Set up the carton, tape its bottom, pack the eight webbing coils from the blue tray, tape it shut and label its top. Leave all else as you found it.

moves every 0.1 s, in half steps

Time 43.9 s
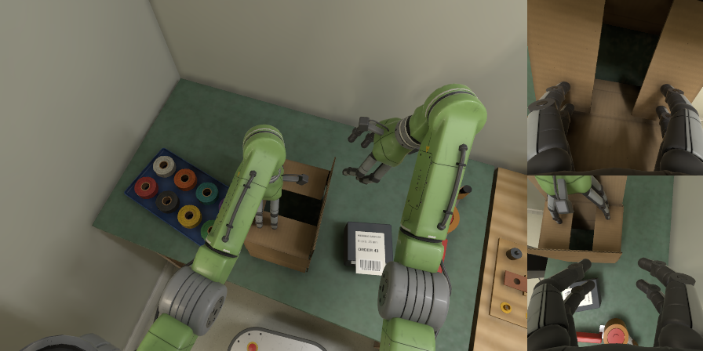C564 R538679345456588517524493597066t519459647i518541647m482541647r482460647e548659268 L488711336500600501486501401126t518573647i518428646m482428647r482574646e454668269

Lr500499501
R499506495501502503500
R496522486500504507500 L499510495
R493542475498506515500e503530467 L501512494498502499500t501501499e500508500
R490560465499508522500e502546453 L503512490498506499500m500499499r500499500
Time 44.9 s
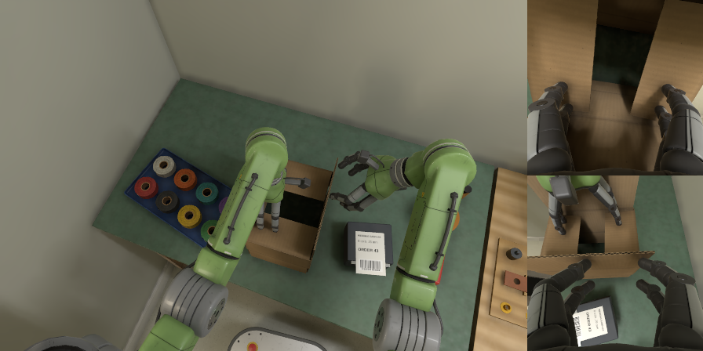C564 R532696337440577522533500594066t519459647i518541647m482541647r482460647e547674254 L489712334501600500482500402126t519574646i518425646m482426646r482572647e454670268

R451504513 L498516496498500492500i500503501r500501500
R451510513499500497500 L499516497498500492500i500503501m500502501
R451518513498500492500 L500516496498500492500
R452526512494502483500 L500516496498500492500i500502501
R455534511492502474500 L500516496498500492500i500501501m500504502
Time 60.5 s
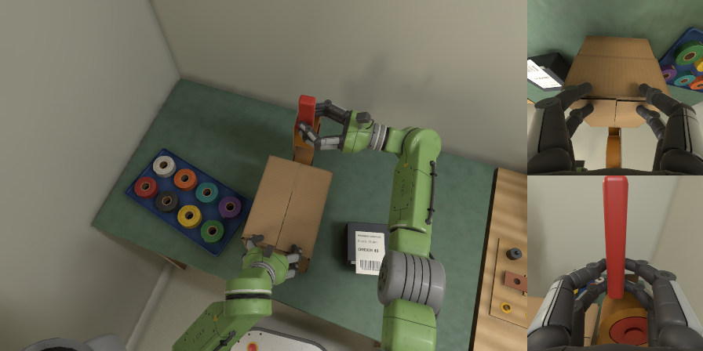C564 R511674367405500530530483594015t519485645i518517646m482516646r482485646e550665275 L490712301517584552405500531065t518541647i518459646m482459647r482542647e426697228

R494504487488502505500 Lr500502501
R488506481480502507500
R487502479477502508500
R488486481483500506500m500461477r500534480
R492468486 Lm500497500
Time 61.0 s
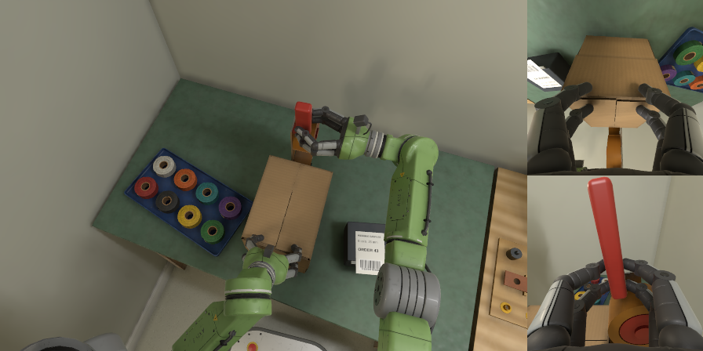C564 R508675363405500532532497595015t517484646i518516646m482521647r482489645e548668269 L490712301517584552405500531065t518541647i518459646m482459647r482541647e426697228

R494456490m500458476r500530482
R494456490497498501500
R491462479505498499500
R488472465514500496500 Lm500498501
R484484456519500495500
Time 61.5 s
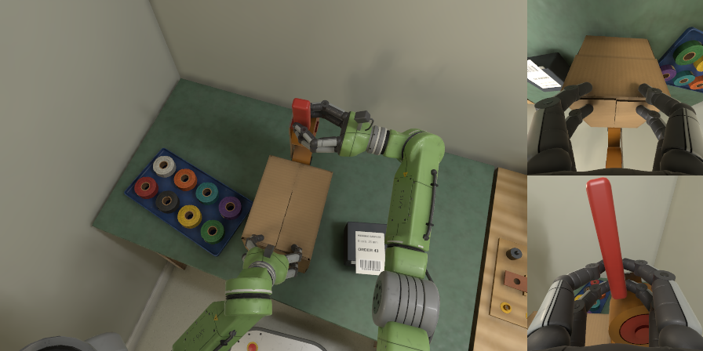C564 R507665359405500532532488594015t517484646i518516646m482520647r482489645e547669265 L490712301517584552405500531065t518541647i518459646m482458646r482541646e426697228

R482492451523498492500
R481500450526498492500
R482504451526498492500
R482510451525498493500e487520454 Le501504498
R482512451523498492500m500458475 Lr500501501
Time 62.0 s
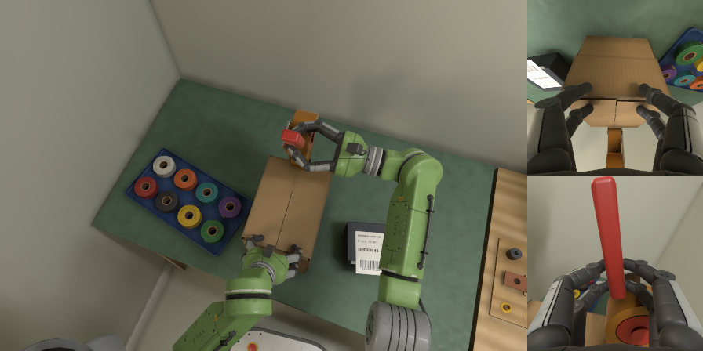C564 R503664346405500532530463588015t518484646i518516646m482519646r482487646e543676253 L490712301517584552405500531065t518541647i518459646m482459647r482542647e427697228

R482514448517498494500 Lm500498500
R483512446514498496500
R481510445508500498500m500460477r500533481
R481508445506500497500 Lm500499501
R480508442506498497500
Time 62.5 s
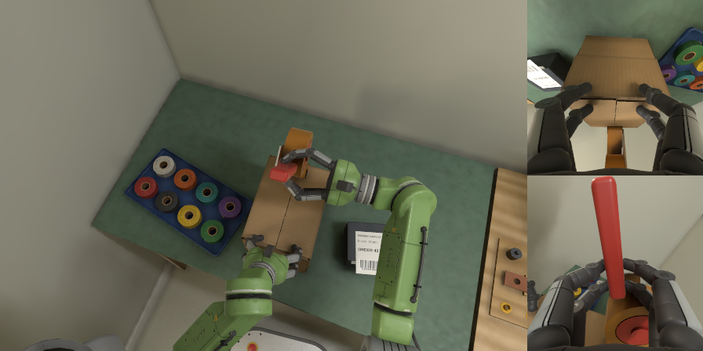C564 R498667332405501532528450582015t518484646i518516646m482519646r482487646e539682239 L490712301517584552405500531065t518541647i518459646m482458646r482542646e427697228

R482508443507498500500
R481508445505498499500
R483508446505498499500
R485508454504498500500
R488506468503500499500 Lr500500501
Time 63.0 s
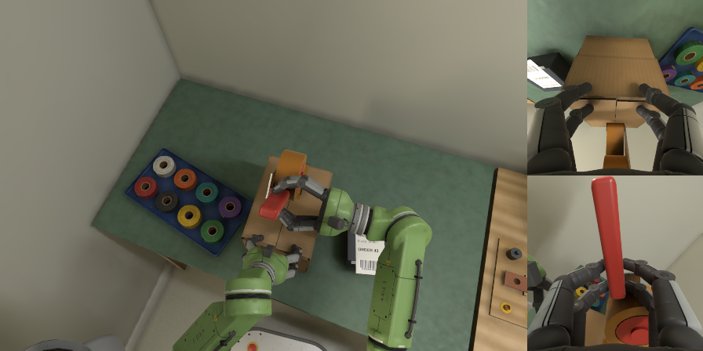C564 R493669317405500532526443578015t518484646i518516646m482519646r482487646e536685225 L490712301517584552405500531065t518541647i518459646m482459647r482542647e427697228

R493502484
hold
Ri499464478m499459476r499533481 Lm500499500
hold
L497514501
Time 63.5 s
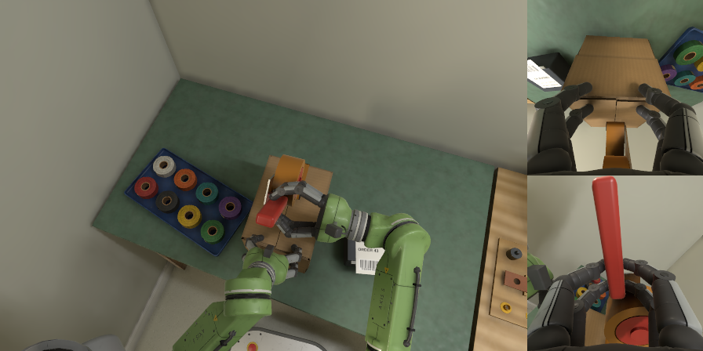C564 R492669315405500532526442577015t518484646i518516646m482518646r482487646e535685222 L490712301517584552405500531065t518541647i518459646m482459647r482542646e427697228

R498502499 L497506501
R499504495t501526486i499464478m499460476r499533481 L497494501
R495504488500500500500 L494474503496500500500r500500501
R494504483i499464478m499460476r499532481 L488458509492500498500m500501500
R493502480500498500500 L465460524475502495500r500499500
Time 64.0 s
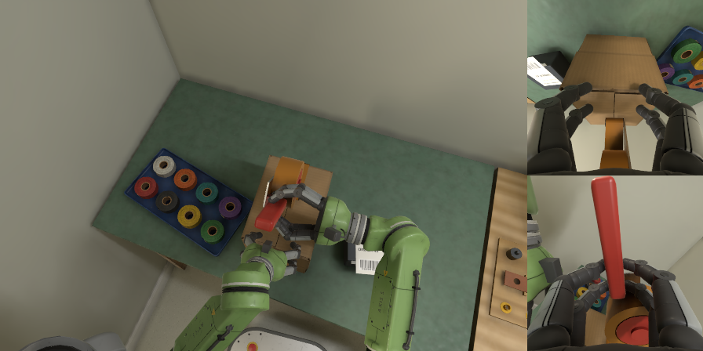C564 R492669314405500532526441577015t518484646i518516646m482519646r482487646e534686220 L490708302517585550405501531065t518541647i518459646m482458647r482542647e430696230

R494502478500498500500i499464478m499460476r499532481 L441470542458506492500r500499499
R493504480500500500500i499464478m499460476r499532481 L431478552452506491500
R493504484500500500500i499464478m499460476r499532481 L431482555452506491500
R493504480500500500500i499464478m499460476r499532481 L442494557457506491500
R490504469503500499500i499464478m499460476r499532481 L461516563468504491500
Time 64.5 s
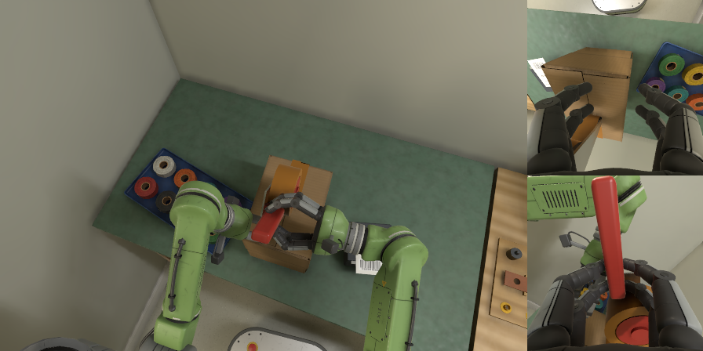C564 R490670309405500532525439575015t518484646i518515646m482519646r482487646e533686215 L473703315526596511408521532065t518541647i518459646m482459647r482541647e439681244

R487506463503500499500i499464478m499460476r499532481e494504478 L482536556480502495500e507478560
R485506462503498499500i499464478m499460476r499532481 L498542536e504498533
R488504461503500499500i499464478m499460476r499532482 L504538516e502512508
R490504462502500501500i499464478m499460476r499532482e491490463 L505534503
R490504462502500501500i499464478m499460476r499532482e492486461 L504526498
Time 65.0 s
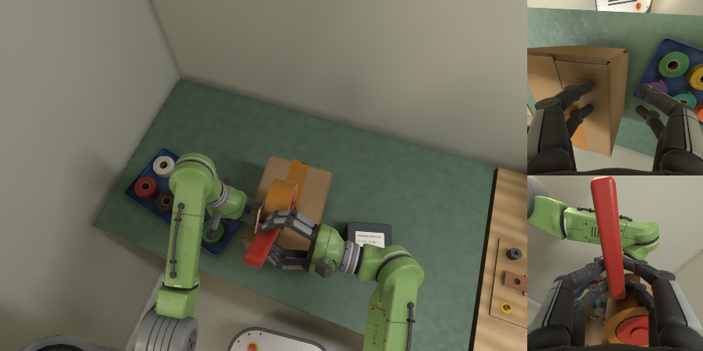C564 R487671301405501532524435572015t518484646i518515646m482519646r482487646e531687205 L471711324528596501408526530065t518541647i518459646m482459647r482541647e440679252

R486508455504498500500i499464478m499460476r499532482 L502518497
R484510452505498499500i499464478m499460476r498532482e491504451
R482510448505500499500i499464478m499460476r498532482e491510447 L502516497i500503502e500510496
R483510446505500499500i498464478m499460476r498532482 Li500504502
R484508444505498499500i498464478m498460476r498532482 L502514497i500505502
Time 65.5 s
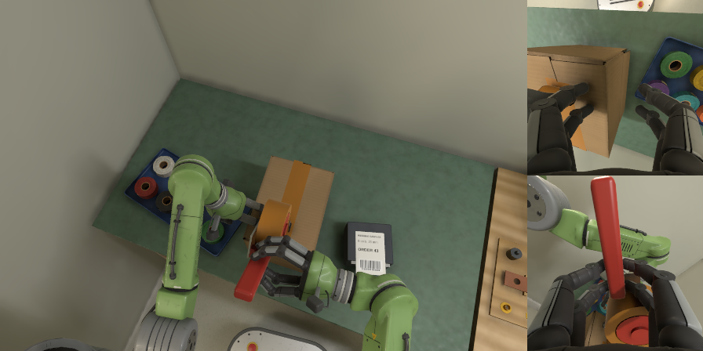C564 R483673286405500532523430568015t518484646i518515646m482519646r482487646e529687192 L471712324530595501409528530070t518541647i518455645m482459647r482541647e440680252

R483508446505498499500i498464478m498460476r498532482 Li500507502
R483510446505500499500i498464478m498460476r498532482 Li500508502
R484508447506500497500i498464478m498460476r498532482
R487508451512498495500i498464478m498460476r498532482 Li500509502
R489506459516498496500i498464478m498459475r498532482 Li500510502
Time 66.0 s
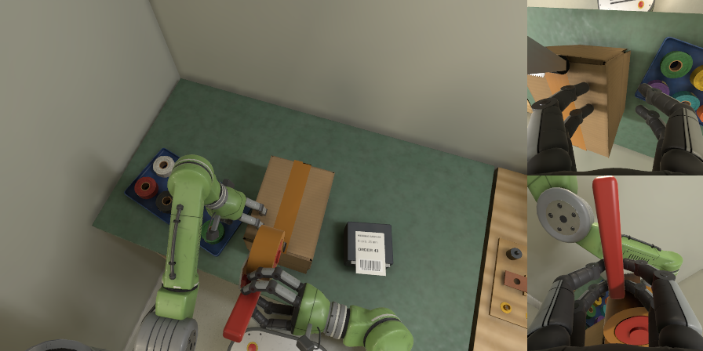C564 R478676272405501532520423561015t518484646i518516646m482518646r482487646e528682177 L472712323530595501409528530070t518541647i518455646m482459647r482541647e440680252

R491508467519498495500i498464478m498460475r498533481
R494514474516500496500i498464478m498462477r498536480 Li500511502
R496520484514500496500i498465479m498465479r498538478
R498522492514500496500i498465479m498465479r498538478 Li500512501
R499518502520498493500i498465479m498465479r498538478
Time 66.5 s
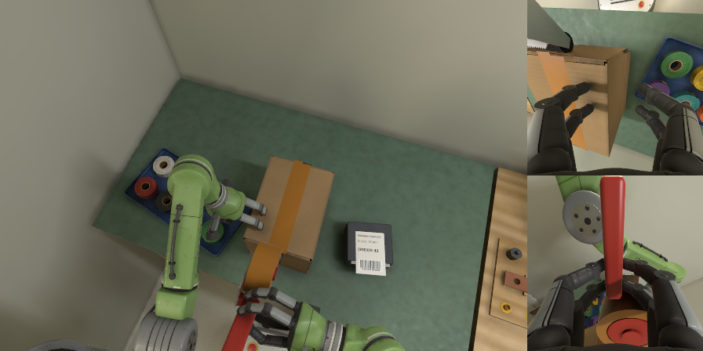C564 R477680266405500532517416551015t519484646i518515645m482515645r482483647e528682170 L472712323530595501409528530069t518541647i518456647m482459647r482541647e440680252

R501516505523498492500i498465479m498465479r498538478
R502518508520500493500i498464479m498465479r498538478 Li500512500
R503524511515500495500i498464479m498466480r498539478 Li500513500
R505530512i498464479m498466480r498539478
R505534515i498464479m498466480r498539478
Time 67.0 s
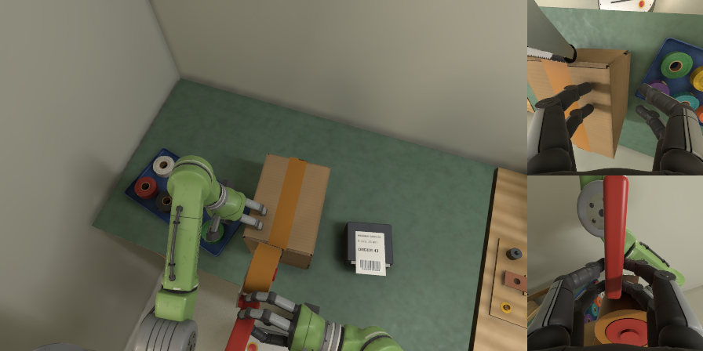C564 R477684265405500531513409538015t520484646i518516645m482514645r482483647e528685171 L472712323530595502409528529066t518541647i518459646m482459647r482541647e440680252

R505530515501502498500i498464479m498466480r498539478
R501516510501502498500i498464479m498467480r498540477
Ri498464479m498468481r498541477
Ri499464479m498468481r498541477
Ri499464479m499468481r499541477
Ri499464479m499468481r499541477
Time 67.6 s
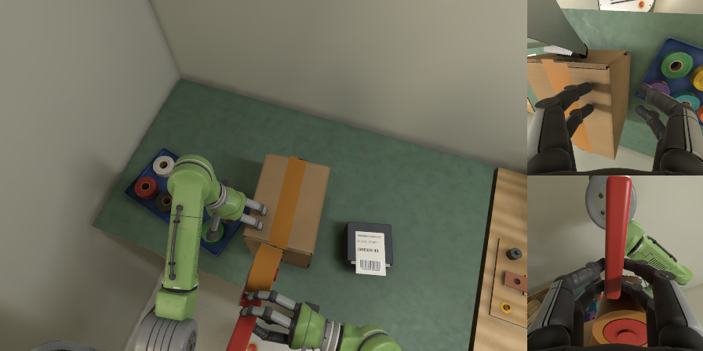C564 R477690267405500531513409540015t520484646i518516645m482513645r482481647e528686171 L472712323530595501409528530065t518541647i518459646m482459647r482541647e440680252

R502496508502500501500i499464479m499468481r499541477 Li500510501
R505490515496500502500i499464479m499468481r499541477
R508482526486500504500i499464479m499468481r499541477e497514521
R511474536478500506500i499464479m499468481r499541477e498524531 Le501512494
R513470542472500509500i499464479m499468481r499541477 Li500509501
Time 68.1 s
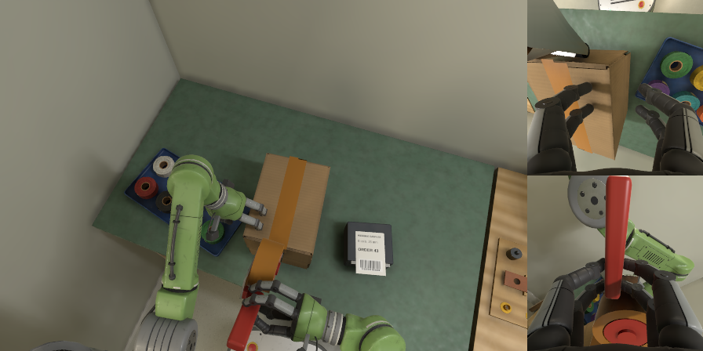C564 R479686271405500531517416552015t520484646i518516645m482513645r482481647e528688175 L472712323530595501409529530066t518541647i518459646m482459647r482541647e440680252

R514468545471500511500i499464479m499468481r499541477
R514472540474500508500i499464480m499468482r499541477
R510478531481502505500i499464480m499468482r499541477
R507484520489502503500i499464480m499468481r499541477
hold
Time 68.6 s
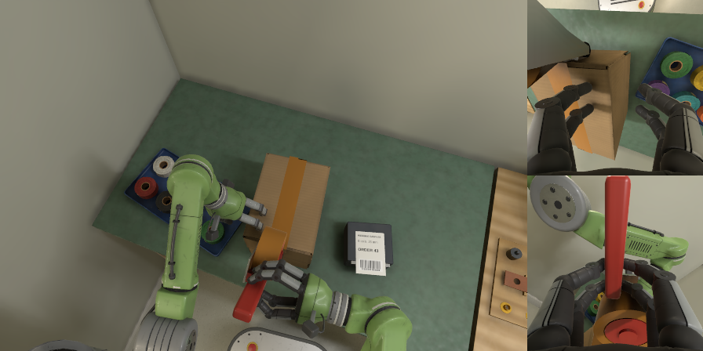C564 R481681279405500531522430568015t519484646i518516645m482513645r482482647e528690184 L472712323530595501409529530066t518541647i518459646m482459647r482541647e440680252

hold
hold
L501500503500500500500
hold
hold
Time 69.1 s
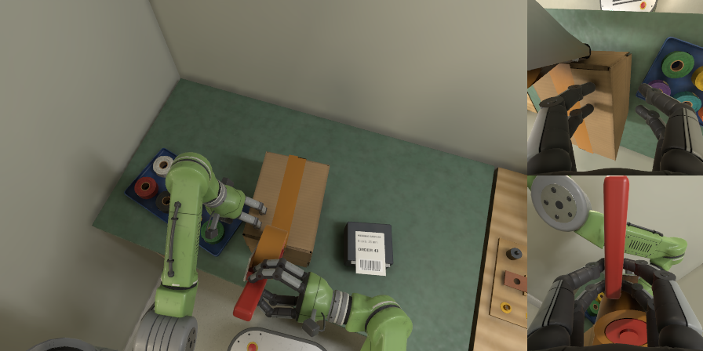C564 R481681279405500531522430568015t519484646i518516645m482513645r482482647e528690184 L472711324532595500409530530061t518541647i518464647m482459647r482541647e440679253

Ri499465480m499468481r499541476 Li500504500
Li500503500
L499498497500500500500i500502500
Li500501500
Li500498500
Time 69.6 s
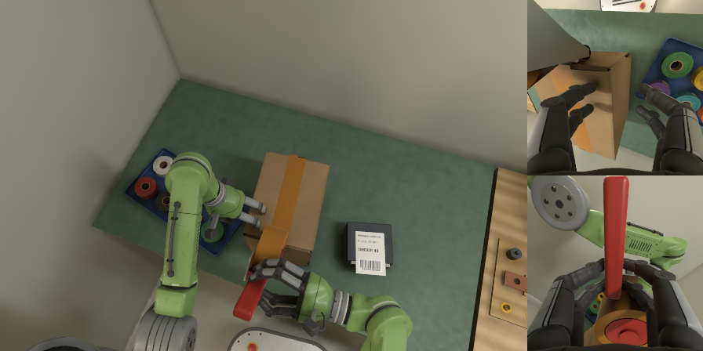C564 R481681279405500531522430568015t519484646i518516645m482513645r482482647e528690184 L471711324531595500409530530060t518541647i518465647m482459647r482541647e440679253

Li500495499
L501500498t500501500i500494499r500501500
R500496493497500501500 Lt500506500i500490500m500494500r500506500
R497490489491500504500 Lt500512500i500486500m500489500r500512500
R495472488483500506500i499465480m499468481r499541475e501506494 L502502497502500504500t500516500i500483500m500484500r500516500e500498500
